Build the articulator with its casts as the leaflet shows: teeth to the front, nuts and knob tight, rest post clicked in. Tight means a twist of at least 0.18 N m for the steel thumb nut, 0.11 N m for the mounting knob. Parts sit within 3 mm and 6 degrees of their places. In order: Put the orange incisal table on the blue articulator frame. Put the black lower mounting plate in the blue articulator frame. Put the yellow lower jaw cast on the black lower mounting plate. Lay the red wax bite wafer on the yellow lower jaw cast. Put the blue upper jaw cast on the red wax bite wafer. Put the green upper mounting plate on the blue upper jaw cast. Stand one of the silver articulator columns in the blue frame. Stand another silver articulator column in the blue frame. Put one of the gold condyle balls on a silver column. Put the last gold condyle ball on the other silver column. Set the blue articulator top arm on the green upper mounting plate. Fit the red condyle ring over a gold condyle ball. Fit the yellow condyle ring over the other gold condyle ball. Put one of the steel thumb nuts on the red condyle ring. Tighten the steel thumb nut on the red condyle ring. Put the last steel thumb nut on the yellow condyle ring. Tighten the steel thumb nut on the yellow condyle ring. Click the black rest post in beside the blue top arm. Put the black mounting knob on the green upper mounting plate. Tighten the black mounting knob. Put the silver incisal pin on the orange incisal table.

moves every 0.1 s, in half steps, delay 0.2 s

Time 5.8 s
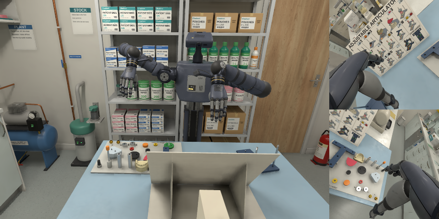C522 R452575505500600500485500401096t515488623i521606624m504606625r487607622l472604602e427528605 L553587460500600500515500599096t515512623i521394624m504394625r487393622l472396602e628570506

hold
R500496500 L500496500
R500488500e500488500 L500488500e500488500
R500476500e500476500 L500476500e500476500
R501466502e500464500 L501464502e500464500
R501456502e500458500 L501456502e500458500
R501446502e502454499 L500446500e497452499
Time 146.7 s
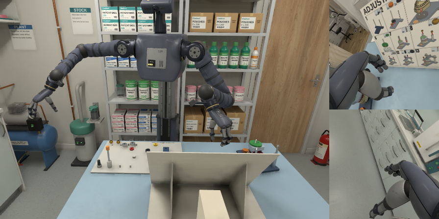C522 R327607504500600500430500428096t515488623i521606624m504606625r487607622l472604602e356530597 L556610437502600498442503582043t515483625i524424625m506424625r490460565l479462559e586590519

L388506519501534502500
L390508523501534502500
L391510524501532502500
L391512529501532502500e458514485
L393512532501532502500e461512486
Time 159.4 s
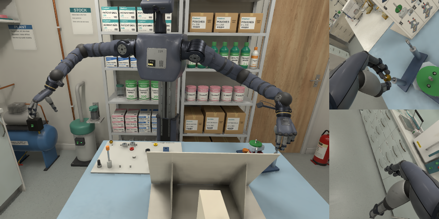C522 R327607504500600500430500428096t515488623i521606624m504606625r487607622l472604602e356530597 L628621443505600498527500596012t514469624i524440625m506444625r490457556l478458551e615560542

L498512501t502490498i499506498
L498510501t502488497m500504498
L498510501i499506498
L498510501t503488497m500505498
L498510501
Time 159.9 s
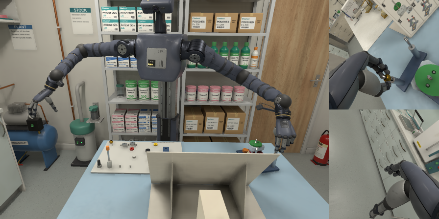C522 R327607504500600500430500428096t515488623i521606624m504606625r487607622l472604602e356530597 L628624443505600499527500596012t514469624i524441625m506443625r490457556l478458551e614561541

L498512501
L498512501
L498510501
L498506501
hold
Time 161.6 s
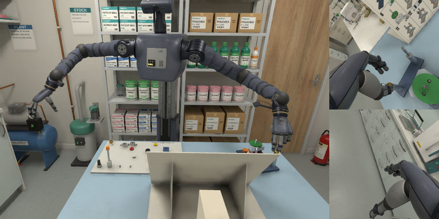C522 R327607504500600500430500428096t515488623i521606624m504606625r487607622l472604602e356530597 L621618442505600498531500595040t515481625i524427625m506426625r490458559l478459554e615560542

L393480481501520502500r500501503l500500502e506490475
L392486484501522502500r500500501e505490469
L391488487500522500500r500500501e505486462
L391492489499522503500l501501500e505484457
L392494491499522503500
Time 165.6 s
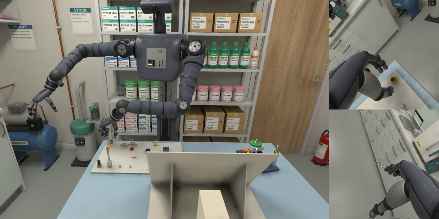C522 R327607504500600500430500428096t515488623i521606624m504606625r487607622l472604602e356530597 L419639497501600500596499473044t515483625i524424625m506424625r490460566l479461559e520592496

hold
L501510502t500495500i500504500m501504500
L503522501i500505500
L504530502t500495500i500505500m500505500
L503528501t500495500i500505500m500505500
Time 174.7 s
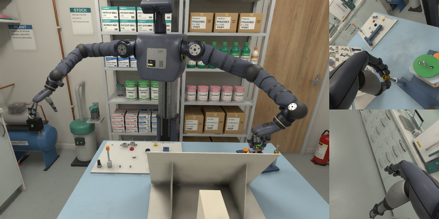C522 R327607504500600500430500428096t515488623i521606624m504606625r487607622l472604602e356530597 L602618438498600499596502473012t515467624i524441625m506439625r490457556l478458550e611547501

L501510502
L500512500
L500512500
L498510501
L500510500
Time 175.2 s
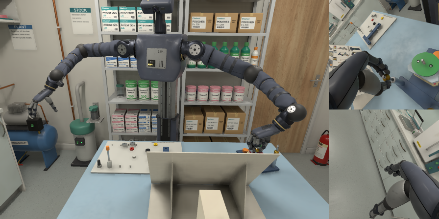C522 R327607504500600500430500428096t515488623i521606624m504606625r487607622l472604602e356530597 L602621438499600498596501473012t515467624i524441625m506439625r490457556l478458550e611549501

L500510500
L500510500
L500510500
L498510501
L498510501
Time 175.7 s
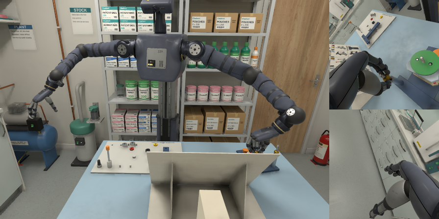C522 R327607504500600500430500428096t515488623i521606624m504606625r487607622l472604602e356530597 L602624438499600498596501473012t515467624i524441625m506439625r490457556l478458550e610551500

L501510502
L500510500
L500508500
hold
hold
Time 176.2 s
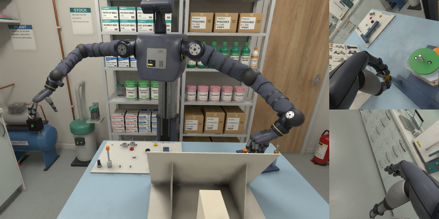C522 R327607504500600500430500428096t515488623i521606624m504606625r487607622l472604602e356530597 L602627438499600498596501473012t515467624i524441625m506439625r490457556l478458550e609553500

Lt502490497i499505499m500505498
L500500500t501497499i500502499m500502499
L500498500t500501500i500499500m500499500
L500494500t500502500i500498500m500498500
L497480499t500503500i500496500m500497500
L491466496t500504500i500496500m500496500
L470458490500498500500t500511500i500488500m500489500r500502504l500502504
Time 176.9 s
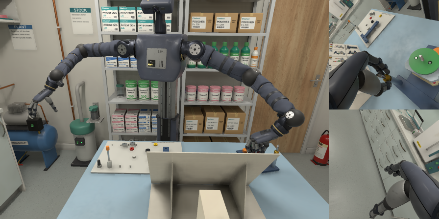C522 R327607504500600500430500428096t515488623i521606624m504606625r487607622l472604602e356530597 L601626438499600498596501473017t515470625i524439625m507437625r490457556l478458550e609553500

L447456483501496502500t500517500i500482500m500483500r500501504l500501503
L424462476500494500500r500502507l501502505
L406472473500492500500l501501503e498496492
L395486477500492500500r500501505e491506489
L392496484501492502500i499499500r500500502l500500502e487514487
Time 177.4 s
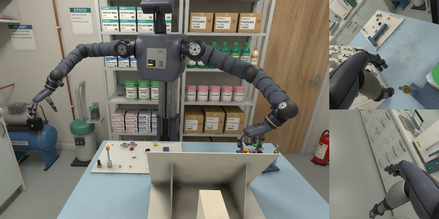C522 R327607504500600500430500428096t515488623i521606624m504606625r487607622l472604602e356530597 L591617435499600499597501475050t515486625i524421625m507420625r490459561l478460554e611548500

L392504491501492502500r500500502e484524489
L392506495500492500500l500500502
L393510502500492500500l500500502
L392514507500492500500
L393520513500492500500
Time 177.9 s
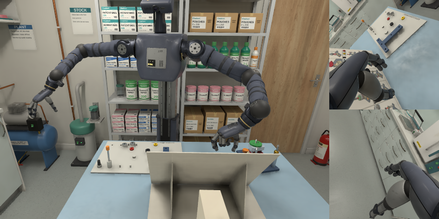C522 R327607504500600500430500428096t515488623i521606624m504606625r487607622l472604602e356530597 L560616431500600499599500483055t515489624i523418625m507418625r490460566l478461558e607553497

L394520518498492501500
L398522525498492501500
L400524528500492500500
L400528532501494502500
L401530537501494502500
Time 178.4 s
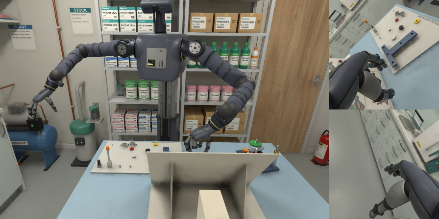C522 R327607504500600500430500428096t515488623i521606624m504606625r487607622l472604602e356530597 L532621436500600500600500491055t515489624i523418625m507418625r490460566l478461559e601562495

L406534541500494500500
L408536542500494500500
L421538539500494500500
L436538534
L459534525498498501500
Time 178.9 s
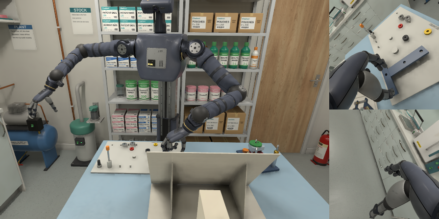C522 R327607504500600500430500428096t515488623i521606624m504606625r487607622l472604602e356530597 L506630447500600501600500496055t515489624i523418625m507418625r490460566l478461559e591573493

L479526512498498501500
L493514504
L498504501
hold
hold
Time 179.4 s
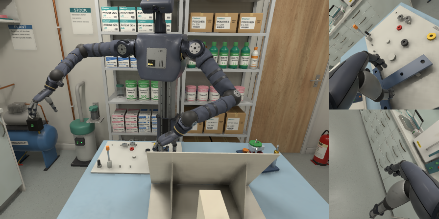C522 R327607504500600500430500428096t515488623i521606624m504606625r487607622l472604602e356530597 L499637451500600500600500498055t515489625i523418625m507418625r490460566l478461559e585579494

hold
Le496508505
Le489522516
Le482532525
Le481528523
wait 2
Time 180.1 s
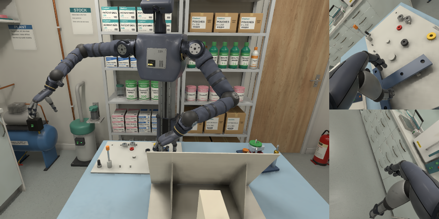C522 R327607504500600500430500428096t515488623i521606624m504606625r487607622l472604602e356530597 L499637451500600500600500498055t515489625i523418625m507418625r490460566l478461559e583583497

hold
L502512499t500496500i500504500m500504500
L502524499t500495500i500505500m500505500
L501530502502498499500t500495500i500505500m500505500
L500526500t500496500i500505500m500505500
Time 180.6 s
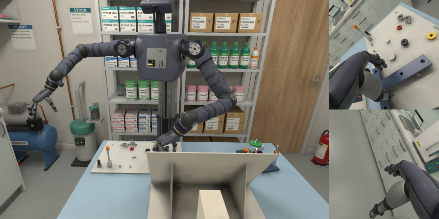C522 R327607504500600500430500428096t515488623i521606624m504606625r487607622l472604602e356530597 L499638451500600500600500498054t515488625i523419625m507419625r490460566l478461559e582584499

L500522500500500500500t500496500i500504500m500505500
L500516500t500496500i500504500m500505500
L500510500t500496500i500504500m500505500
L500504500t500496500i500504500m500505500
Lt500495500i500504500m500505500
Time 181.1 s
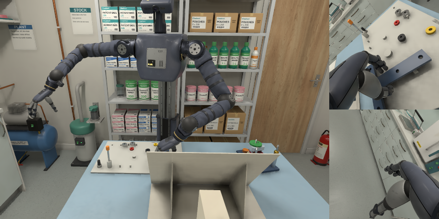C522 R327607504500600500430500428096t515488623i521606624m504606625r487607622l472604602e356530597 L499644451500600500600500499040t515481625i523426625m507427625r490460566l478461559e580586500

Lt500495500i500504500m499500500
Lt500498500i500504500m500499500
Lt500495499i500501500m500503499
Lt501484496i499506499m500509498r500500498l501500498
Lt502474492i499512497m499513496r500500497
L500498500t503471490i499514496m499514495r500500497l501500497
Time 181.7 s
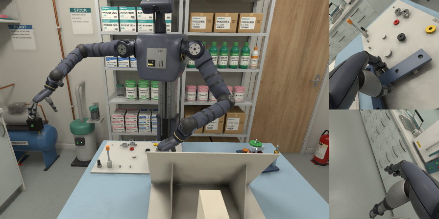C522 R327607504500600500430500428096t515488623i521606624m504606625r487607622l472604602e356530597 L499645451500600500600500499029t515476625i524432626m506431625r490460566l478461559e580586500

L500492500t503471490i499515495m499515494r500500497
L500482500r500500497l501500498
L502474499r500500497l500500498
L502470499i498514496r500500497l500500498
L500468500
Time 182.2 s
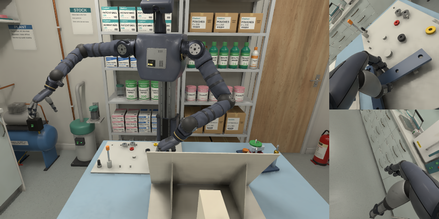C522 R327607504500600500430500428096t515488623i521606624m504606625r487607622l472604602e356530597 L499644451500600500600500499026t515474624i524433625m506433625r490460562l479461556e581586500

L498474501r500499497l500499498
L500482500
L500490500
Lr499499499l500499499
hold
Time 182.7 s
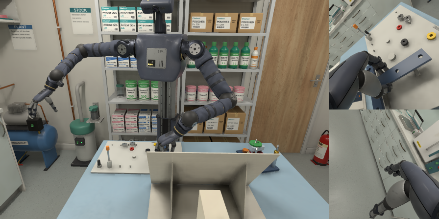C522 R327607504500600500430500428096t515488623i521606624m504606625r487607622l472604602e356530597 L499637451500600500600500499026t515474624i524433625m506433625r490459558l479460552e582584499

hold
L506484499r500498499l500499499
L515470498
L535458493500498500500
L557454489500496500500
L577452484500496500500
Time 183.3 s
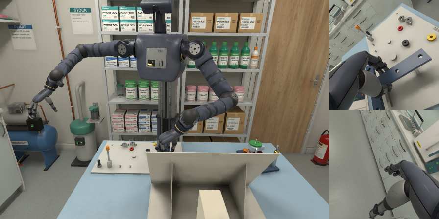C522 R327607504500600500430500428096t515488623i521606624m504606625r487607622l472604602e356530597 L500634450500600500600500499026t515474624i524433625m506433625r490458556l478458551e584583498

L590456483501496502500
L600462484501496502500
L603464484500494500500
L602468487502494499500e554446528
L604472490502494499500e548446529
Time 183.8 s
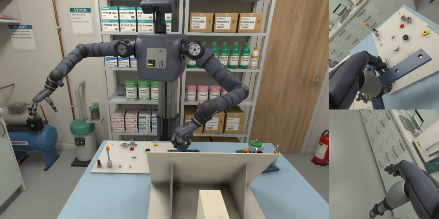C522 R327607504500600500430500428096t515488623i521606624m504606625r487607622l472604602e356530597 L521622446500600500600500503026t515474624i524433625m506433625r490457556l478458551e598571501

L605474492
L605474495500496500500
L607478498500494500500
L607480503502494499500
L606482506501494497500
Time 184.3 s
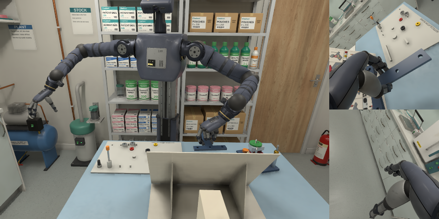C522 R327607504500600500430500428096t515488623i521606624m504606625r487607622l472604602e356530597 L548614443499600500600501507026t515474624i524433625m506433625r490457556l478458551e612555509

L606484508499494498500
L606486513502494499500
L607488514502494499500
L608492516502494499500
L607496522502494499500
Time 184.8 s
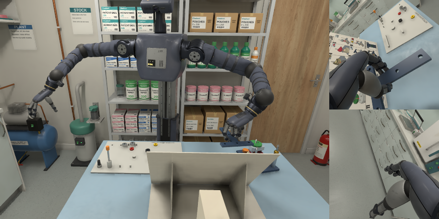C522 R327607504500600500430500428096t515488623i521606624m504606625r487607622l472604602e356530597 L577610445499600500599501513026t515474624i524433625m506433625r490457556l478458551e618547519

L602500525502494499500
L593506526502494499500
L576512522i497515495m500514495e501500506
L558520519502498499500e501498502
L535522511
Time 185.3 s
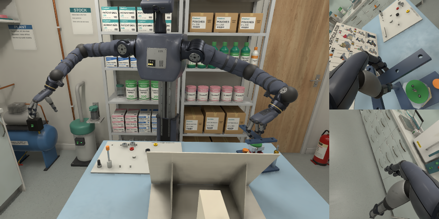C522 R327607504500600500430500428096t515488623i521606624m504606625r487607622l472604602e356530597 L604609449499600500598501519026t515474624i524433625m506433625r490457556l478458551e618551527

L513522506
L501514502
L500508500
hold
hold
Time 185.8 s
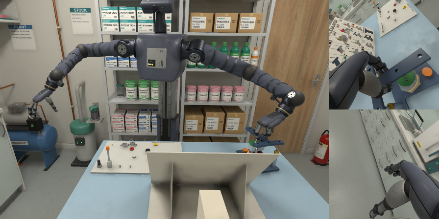C522 R327607504500600500430500428096t515488623i521606624m504606625r487607622l472604602e356530597 L613614452499600501598501520026t515474624i523433625m506433625r490457556l478458551e618551527

hold
hold
L498498501
L498498504
hold
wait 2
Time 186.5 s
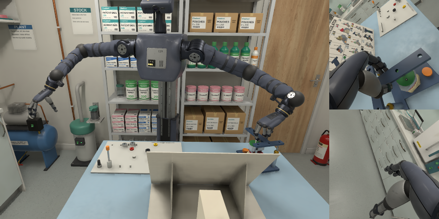C522 R327607504500600500430500428096t515488623i521606624m504606625r487607622l472604602e356530597 L612614452499600501598501520026t515474624i523433625m506433625r490457556l478458551e618552527

hold
L499500498499500498500
L498502497498500497500
L499504498
hold
L500500500
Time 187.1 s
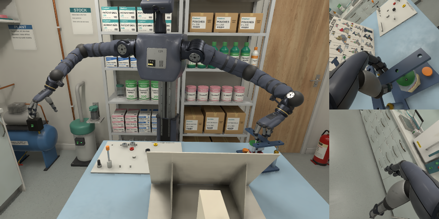C522 R327607504500600500430500428096t515488623i521606624m504606625r487607622l472604602e356530597 L612615452500600500598500520026t515474624i523433625m506433625r490457556l478458551e618552527

L500500500
L500502500
L500502500t501471490
L500504500
L500504500
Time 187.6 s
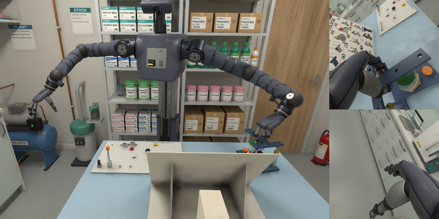C522 R327607504500600500430500428096t515488623i521606624m504606625r487607622l472604602e356530597 L612616452501600500598499520026t515474624i523433625m506433625r490457556l478458551e618552527

L500506500
L500508500
L500512500
L500510500
L500510500
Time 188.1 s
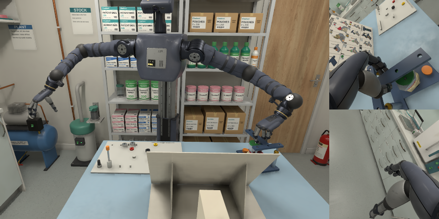C522 R327607504500600500430500428096t515488623i521606624m504606625r487607622l472604602e356530597 L612618452501600500598499520026t515474624i523433625m506433626r490457556l478458551e618553526

L500508500
L500508500
L500510500
L500512500
L500512500
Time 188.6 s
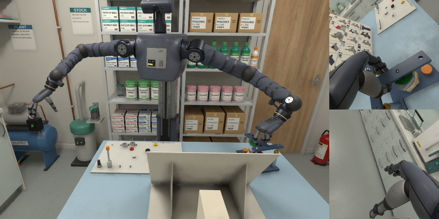C522 R327607504500600500430500428096t515488623i521606624m504606625r487607622l472604602e356530597 L612621452501600500598499520026t515474624i523433625m506433626r490457556l478458551e617554526

L500512500
L500514500
L500514500
L501494497
hold
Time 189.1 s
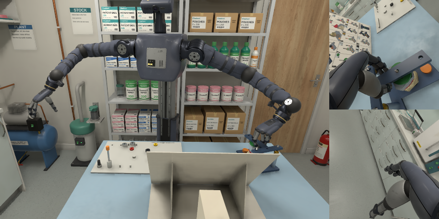C522 R327607504500600500430500428096t515488623i521606624m504606625r487607622l472604602e356530597 L612623452501600500598499520026t515474624i522433625m506433626r490457556l478458551e617555525

hold
hold
hold
hold
L500502500
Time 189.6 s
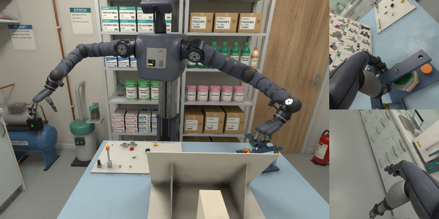C522 R327607504500600500430500428096t515488623i521606624m504606625r487607622l472604602e356530597 L612622452501600500598499520026t515475624i522433625m506433626r490457556l478458551e617555525

L500506500
L500508500
L500506500
hold
Lt502471490i499514496m499514494
